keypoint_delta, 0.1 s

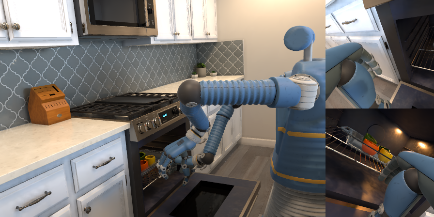R 37 860 1778, -30 91 30, -63 -42 65, 111, tips 26 6 198, 37 141 201, 8 144 200, -22 145 194. L 7 661 1456, -14 98 14, 94 8 33, 85, tips 26 -19 198, 37 -131 200, 7 -130 199, -22 -131 194. Camera 1284, -2 20 98, 100 7 0

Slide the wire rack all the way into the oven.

R526488488516511484483489517t500496499i502529494m500514498r500503500 L500500500504500501496499498t500500500i500500501m500500500r500500500
